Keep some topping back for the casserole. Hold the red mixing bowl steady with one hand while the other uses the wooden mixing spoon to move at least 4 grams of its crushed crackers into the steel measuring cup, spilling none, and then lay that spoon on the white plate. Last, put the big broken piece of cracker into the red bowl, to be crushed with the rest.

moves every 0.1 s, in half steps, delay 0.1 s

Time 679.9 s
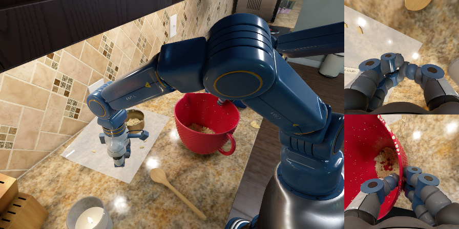C542 R543609396449586494555538574001t500487616i515510620m485511620e619536345 L458623346500600500507500400000t500508607i516494610m484494610e520531320

L575440528498534494500e562440528
L576440529499534496500e567444534
L575440531501534494500e570450534
L576444532499534493500e568458528
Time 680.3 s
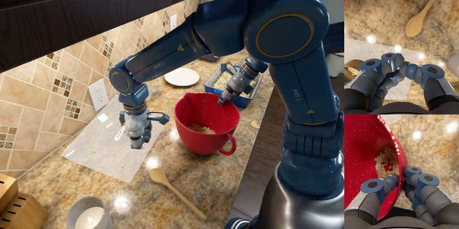C542 R543609396449586494555538574001t500487616i515510620m485511620e619536345 L474610352503600498483499401000t500508608i516495611m484494610e534518325

L577452534498532494500e556470497
L578462538498530494500e541482468
L580470544501526494500
L581480551500524497500
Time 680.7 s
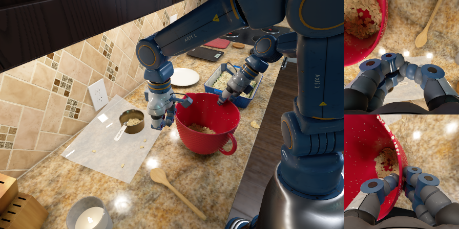C542 R543609396449586494555538574001t500487616i515510620m485511620e619536345 L491600359506600496460499408000t500508608i516495611m484494610e546511326

L581490556500522497500
L581504556499520496500
L576520552499518496500
L562542540500514497500
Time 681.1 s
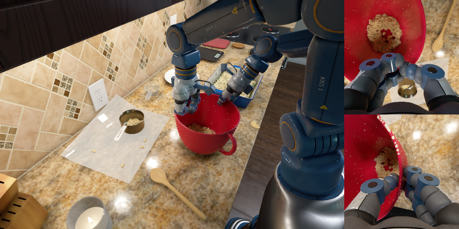C542 R543609396449586494555538574001t500487616i515510620m485511620e619536345 L509598371507600494445499417000t500508608i516495611m484494610e550510322

L541568524500508497500
L523582510
L512584503
L507572499
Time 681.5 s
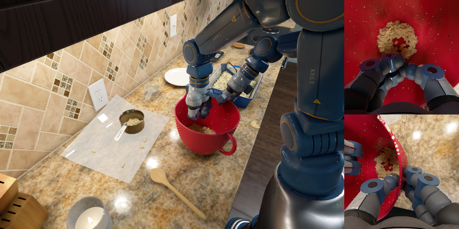C542 R543609396449586494555538574001t500487616i515510620m485511620e619536345 L519612377509599493439500421000t500508608i516495611m484494610e548509331

L504554499
L503532498
L502512499
hold
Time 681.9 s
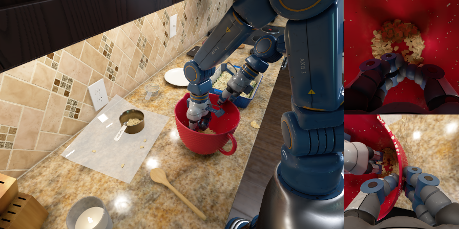C542 R543609396449586494555538574001t500487616i515510620m485511620e619536345 L520624377509599493439500421000t500508608i516495611m484494610e548510344

hold
hold
hold
hold
Ri499497499
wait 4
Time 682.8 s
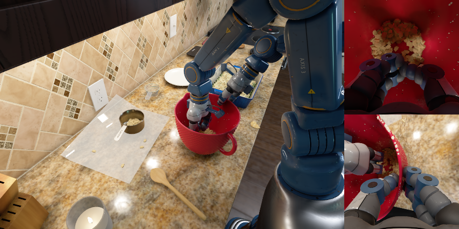C542 R543609396449586494555538574001t500487616i515510620m485511620e619536345 L520624377509599494439500421000t500508608i516495611m484494610e548510344

hold
hold
hold
hold
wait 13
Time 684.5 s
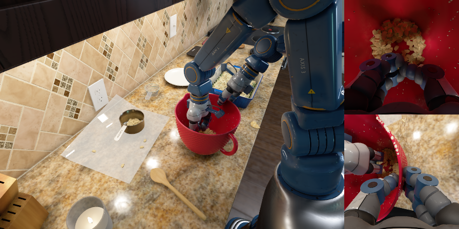C542 R543609396449586494555538574001t500487616i515510620m485511620e619536345 L520624377509599493439500421000t500508608i516495611m484494610e548510344

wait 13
Ri501498498m499496498
hold
hold
hold
hold
hold
hold
hold
hold
hold
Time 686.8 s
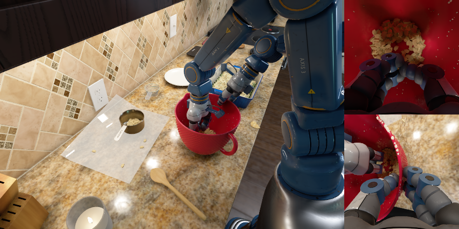C542 R543609396449586494555538574001t500487616i516510619m485511620e619536345 L520624377509599493439500421000t500508608i516495611m484494610e548510344

hold
hold
hold
hold
Ri499497499
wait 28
L498476501i499500500
L496450501t500503500i500497500m501497500
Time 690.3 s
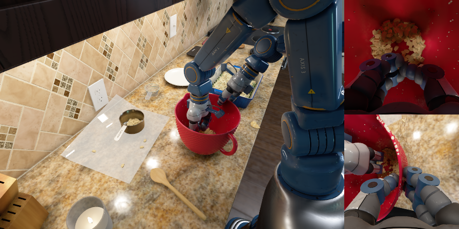C542 R543609396449586494555538574001t500487616i515510619m485511620e619536345 L520624377509599493439500421000t500508608i516495611m484494610e548510344

L492424499t500509501i500491500m501492499
L488408497500502500500t500510500i500491498m500488501
L473408488500508500500t500510500i500488500m500489499
L454422477501516502500i500491500m500492500
